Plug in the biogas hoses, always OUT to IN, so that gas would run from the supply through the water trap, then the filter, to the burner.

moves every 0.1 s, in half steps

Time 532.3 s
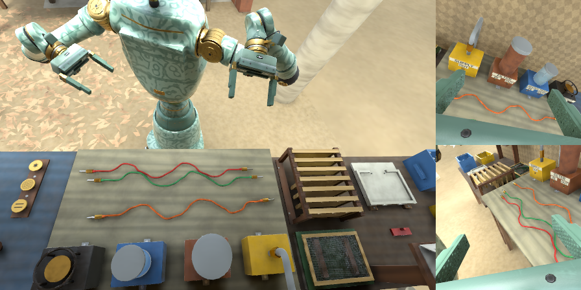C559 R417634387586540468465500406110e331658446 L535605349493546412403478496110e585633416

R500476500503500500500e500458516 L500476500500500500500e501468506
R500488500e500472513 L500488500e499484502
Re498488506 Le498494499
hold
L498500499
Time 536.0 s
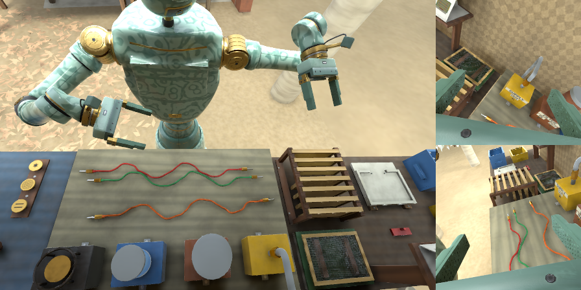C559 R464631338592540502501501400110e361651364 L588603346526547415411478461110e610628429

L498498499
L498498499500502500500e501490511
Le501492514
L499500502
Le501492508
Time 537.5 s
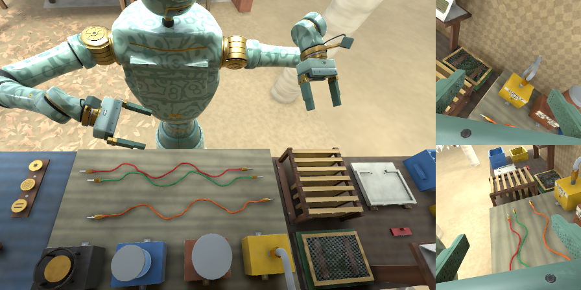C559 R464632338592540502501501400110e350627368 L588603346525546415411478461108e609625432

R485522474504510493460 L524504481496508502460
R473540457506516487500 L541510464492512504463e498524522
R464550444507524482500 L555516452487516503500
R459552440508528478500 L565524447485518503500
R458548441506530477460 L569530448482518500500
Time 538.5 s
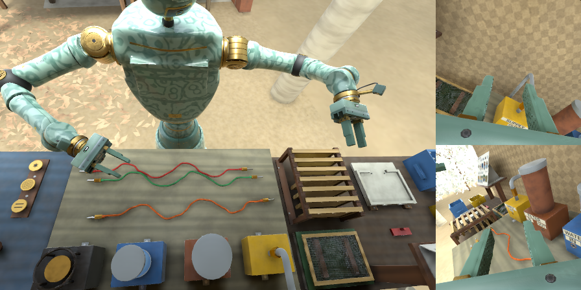C559 R446652313591512460458515410040e343643385 L616619324504521402405470490040e606641440

R461534460502536486500 L552566465470500493500
R461534462503538487500 L547570469470494493500
R461536465503540490500 L541572472468490492500
R462534468503538490500 L535572477470486493500
R460536470505538491500 L529572480471480494500
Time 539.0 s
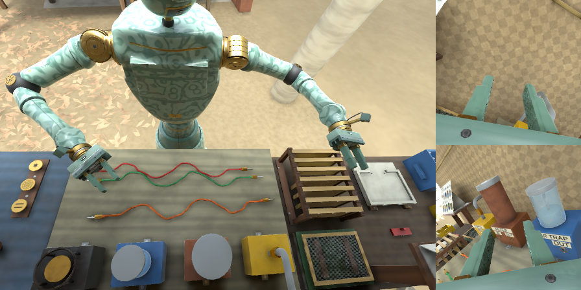C559 R436662303573504432433524430040e343652390 L627637315510493401404474493040e603654438

R462538471506538492500 L519570480475476495500
R464540475507538495500 L511568481478474498500e435606453
R464542478508540496500 L506566484483474499500e441584461
R464542481511540496500 L500564484486472501500e450560466
R466542485513538497500 L497564487490468502500e458546470
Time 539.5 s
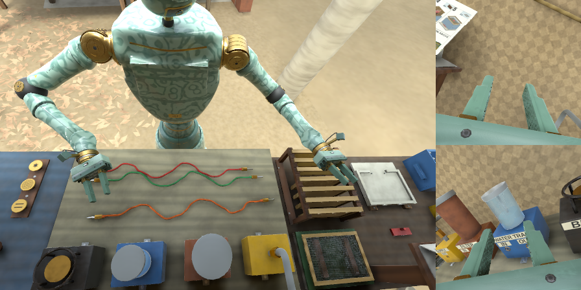C559 R426672296545507411414531459040e346657391 L629654309532475409407473475040e589676428

R466544487514538499500 L493564486493466505500
R468546489514538499500 L487564487496468507500
R472544490516536500500 L483562489501468508500
R475542492516536500500 L478558492505468512500
R475540495516536500500 L474556491507470514500
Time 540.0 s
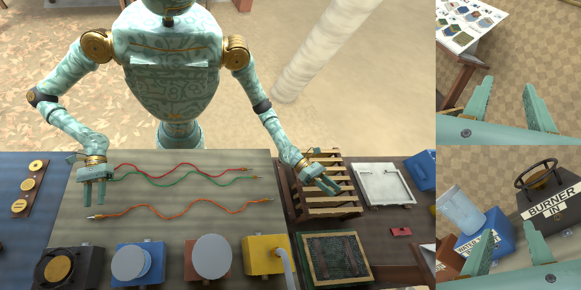C559 R418684293514519403407535493040e352666389 L626670306559477423421466450040e575688418

R477540496517536498500 L471556491508472515500
R480536496517536498500 L468554492512474517500
R484534497518536497500 L465552495513474519500
R484530497518536497500 L461550496514476517500
R484528497518536497500 L459548499516478518500
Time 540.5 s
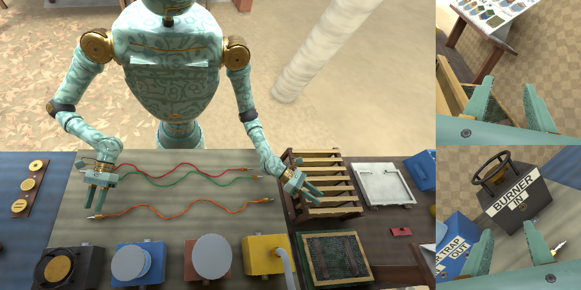C559 R413694292484534408411535529040e364677386 L617684303578495437440462429040e558694409

R487524497518536497500 L457544501517478520500
R490522497517536496500 L456540503516480521500
R491518495517536496500 L455540504518480523500
R491516495517536496500 L454536506519482521500
R491514495515536494500 L451532506519482521500
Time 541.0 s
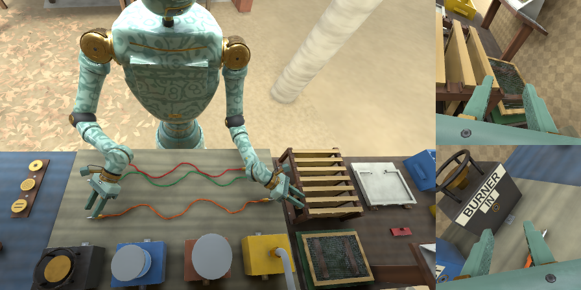C559 R410700291458549424427531561040e382687382 L605695304586520453461466414040e542696400

R493512496515536494500 L450530510519482521500
R494510498515536494500 L449528512519482524500
R497510500515536494500 L449524515519484524500
R502510501517536496500 L449520517519484521500
R505510504517534496500 L448516519519484521500
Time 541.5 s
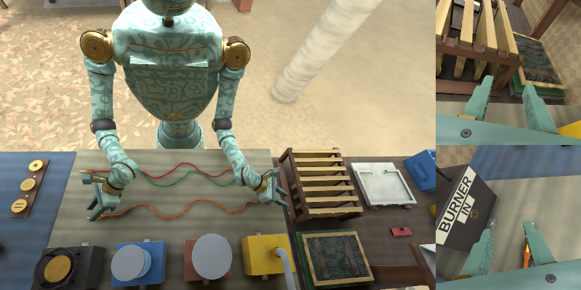C559 R409703290439561449453524585040e403689376 L592702307585544471480476405040e526693391

R506510505518534497500 L446514520520482522500
R509510508518534497500 L447512523520482522500e460476470
R515508510520534498500 L448508525520482519500e474480475
R521506515520532501500 L453504526520484519500e478480476
R524504515519528503500 L457504524519484518500e480480478
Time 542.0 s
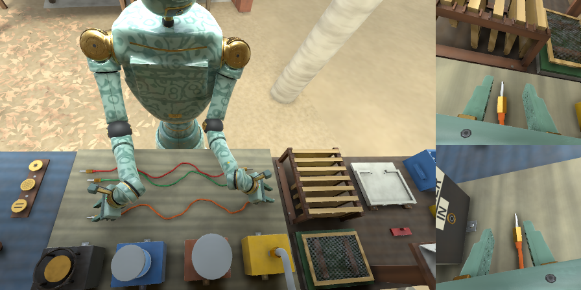C559 R412706292430569481482508598040e423682368 L578705313577563493498492400040e516688385

R520500514513520503500 L469502518515488513500e488484483
R515500510509514502500 L481500513509492508500e493492489
R508498506504506501500 L491498508
R502498501502502501500
hold
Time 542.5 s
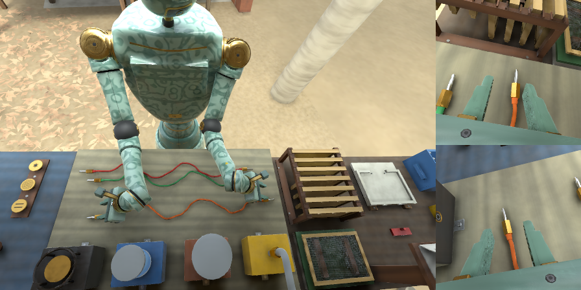C559 R415706294427568495493500600040e430677364 L573706316573569503504500400040e513685382

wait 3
L502498501
hold
hold
R499502502 L502500501
R493510499500498500500 L505510497500498500500e514500496
R485524496500494500500 L508522491500494500500e526498491
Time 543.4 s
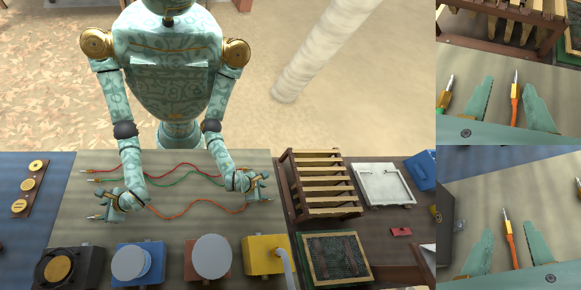C559 R414707294427568494492500600040e429677364 L574707315573569503504500400040e515686382

R475542492500492500500 L514536483500492500500e531494482
R469556490500492500500 L517546480500490500500e530488476
R475554492500494500500 L513548485e524490481
R485542496500496500500 L508540491499496502500e516494490
R494526501 L503528497e508500496
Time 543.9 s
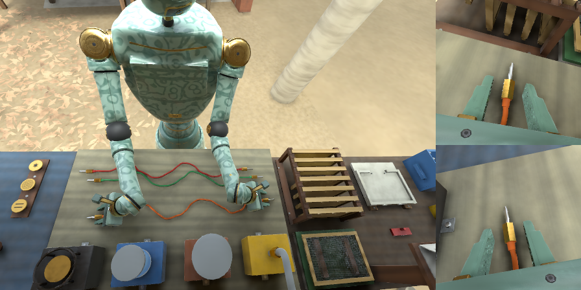C559 R409719292427568490487500599040e422679364 L577718311572569508511500401040e521683378

R500516500 L500516500
hold
R500502500
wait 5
L498500499
hold
hold
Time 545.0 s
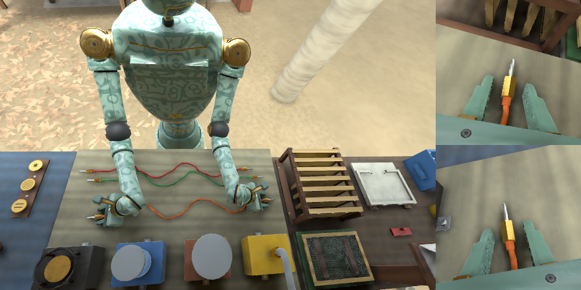C559 R409721292427567490486500599040e422679364 L577720311572569508511500401040e522684377

R500502500501500498460 L500500500500500500460
hold
hold
L499500502
hold
hold
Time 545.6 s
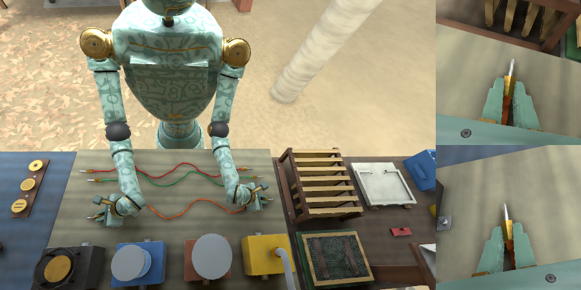C559 R409721291427568490486500599013e422679364 L577720311572569508511500401013e522684377

R506488502500494500500 L498488499502506501500
R514474502500488500500 L497474495502512501500
R527456499500480500500 L495456491500522500500
R538446498500472500500 L492448488500530500500
R544454497500468500500 L490456487500536500500
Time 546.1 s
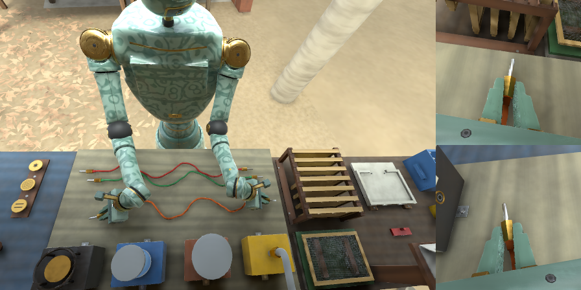C559 R415712291430568477469500595013e422682368 L575711309572569495493500400013e521686381

R547470497500466500500 L490472484502538501500
R548484496500466500500 L490484484502538501500
R548488496500466500500 L490490484499538502500
R547490497500466500500 L492492485499538502500
R547490497500464500500 L492492485502538501500
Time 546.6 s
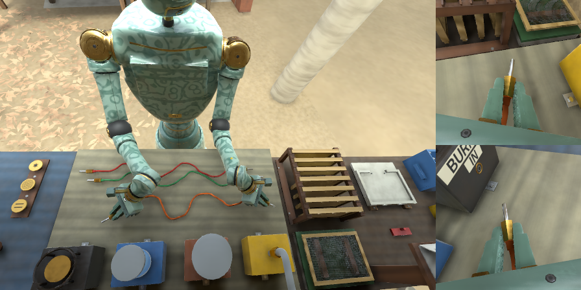C559 R428708290440568457441500581013e420685371 L573707304566569471459500409013e524691388

R548492496500464500500 L490492484502538501500
R548492496500464500500 L490492484499540502500
R549490497500464500500 L492490485499540502500
R548490498500466500500 L490490484500538503500
R547492497500466497500 L490492484502538501500
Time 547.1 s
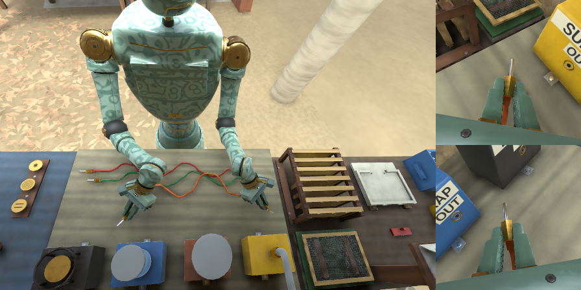C559 R441706289457568440419499558013e415686372 L570704300552569450430500429013e532695394

R545492496500464497500 L492492485502538501500
R548490496500464500500 L492490485500538503500
R548490496500466500500 L492490485500538503500
R548490496500466500500 L490492484499540502500
R548490496500464500500 L490492484499540502500
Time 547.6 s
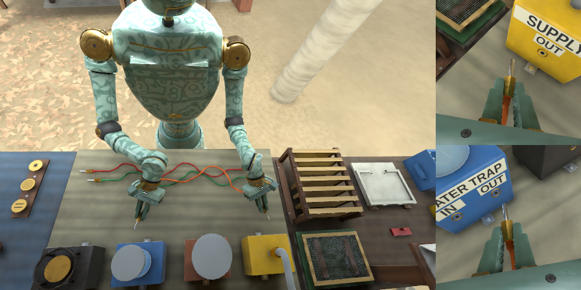C559 R453704288478568430404499529013e410685369 L567702296531569435409500458013e542695397

R547490497500464500500 L492490485502538501500
R547490497501464498500 L492490485502538501500
R547490497501466498500 L492490485500538503500
R544490497500468497500 L492490485500534503500
R533494498498476499500 L493492489499526502500
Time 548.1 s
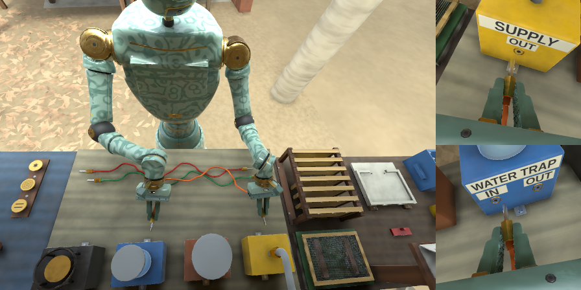C559 R465702287500568427400500499013e406681365 L565700292508569428401500489013e554692397

R520494498500484500500 L497496495500518500500e530490502
R508496499 L498498499
R504498501
hold
hold
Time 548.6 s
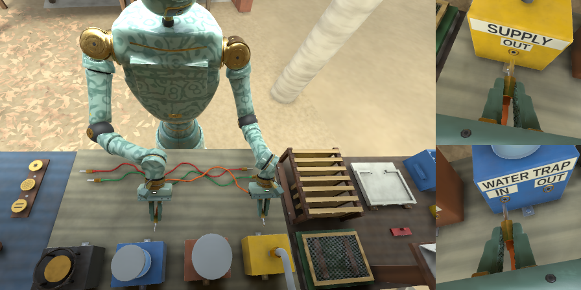C559 R467701287504568427400500495013e405680364 L564700291504569428400500495013e557691397

R500506497500498500500 L500506497
R499516494 L499514494
R499530489 L499526486497502500500e516496503
R498538483501498498500 L500534482e526492503
R501534480 L501530480e521490497
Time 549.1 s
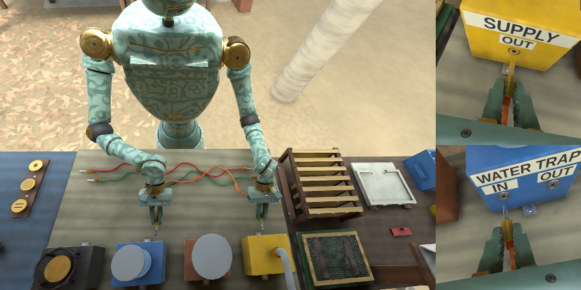C559 R467708284505568427400500493013e405680364 L564706288503569427400500495013e560690398

R501524477500498500500 L501520477497500500500e516488490
R501512477 L499510476e516486484
R501504477 L501504477e513484482
R502498476 L502498476e505486478
R502498473 L503498474
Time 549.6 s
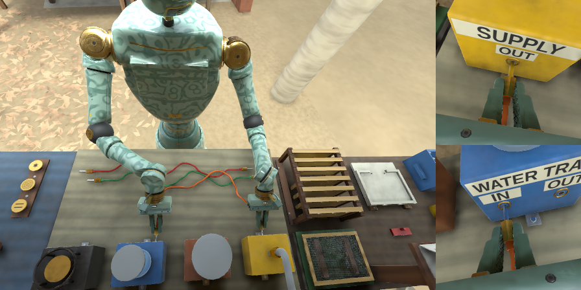C559 R468711277505568427400500492013e407677361 L564708281503568427400500496013e563687393

R502498470 L503498471
R503498469 L503498469
R504498461500500500500 L502498460
R503498456 L504498454
R503498456 L503498456
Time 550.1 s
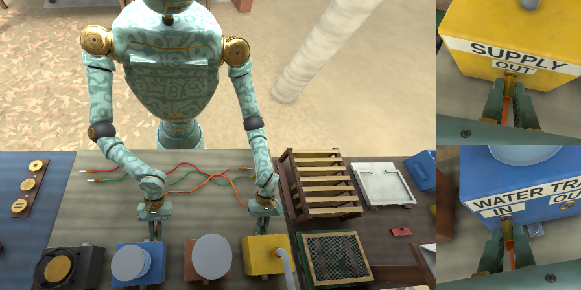C559 R468711272505570429400500492013e411673358 L564708276503569428400500496013e562683387

R502498460 L504498461
R502498473 Le505488488
hold
R503498481 L504496483
R501498490 L503496490e512500507
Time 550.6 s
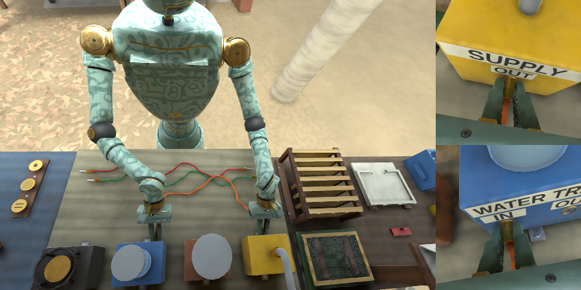C559 R468711271505570429400500493013e411672357 L564708275503570428400500496013e563682386

R500498497 L503496497e514500512
R500498503 L500496503e509504511
L500496503
hold
hold
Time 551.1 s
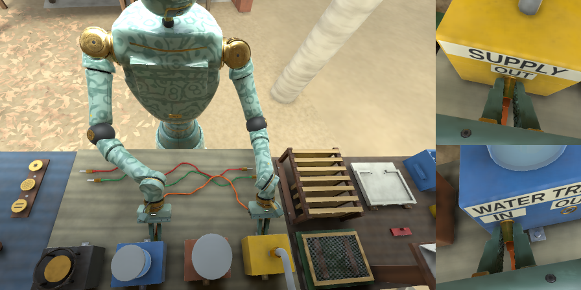C559 R468711271505569428400500493013e410674358 L564708275503568427400500496013e565682387

hold
R499496504
R499496507
hold
hold
R501496508500500500527 L502496504498500499527
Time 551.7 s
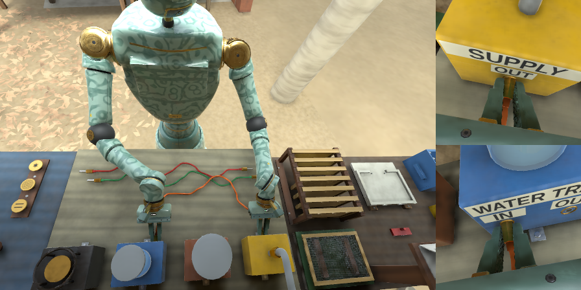C559 R468711271505569428400500493013e410674358 L564708275503568427400500496013e565682388

hold
hold
R499500502
hold
L499498502
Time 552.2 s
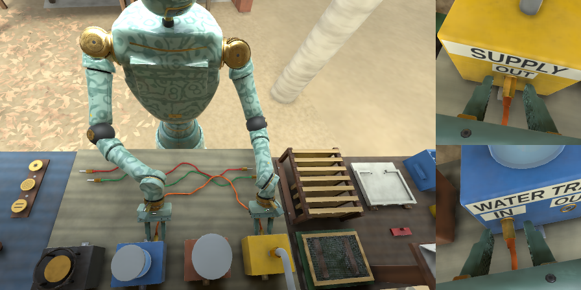C559 R468710272505569428400500493040e410674358 L564708275503568427400500496040e565683388

hold
Le513492500
L500498500e526484501
R499498502 L502496501e528482500
R499488510 L501488508e523488506
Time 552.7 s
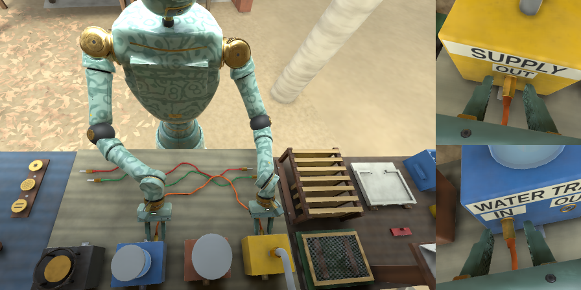C559 R468710272505569428400500493040e410674358 L564708276503568427400500496040e569680388

R497478519 L500476518
R495462535500504500500 L497464534500496500500
R487454549500508500500 L497454547500492500500
R474462554500516500500 L495464553500484500500
R459480549500526500500 L498480553500476500500
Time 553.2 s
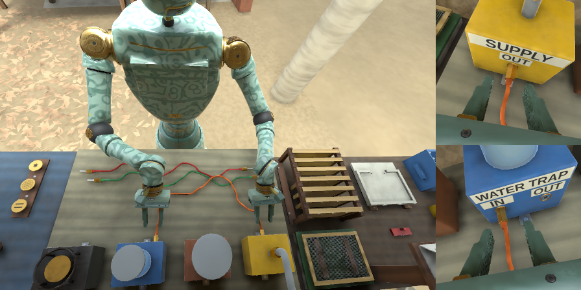C559 R464701283500569428400500501040e406677362 L564699286509568427401500488040e573681395

R450496544500534500500 L499496548500468500500
R446502543500538500500 L501504545501464498500
R443506544502540501500 L500506544501462498500e454534514
R441506542502542501500 L498506546501460498500
R441506542502542501500 L500508547500460500500
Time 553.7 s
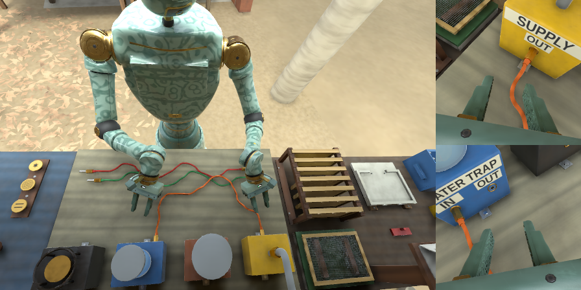C559 R450702294476570432406501534040e408686371 L564700298532569435410500456040e565689400

R443506544500540500500 L500506547500460500500
R443508544500540500500 L500506547501460498500
R443508544502540501500 L500506547501462498500
R441508542502542501500 L500506547501462498500
R443506544500542500500 L500508547500460500500
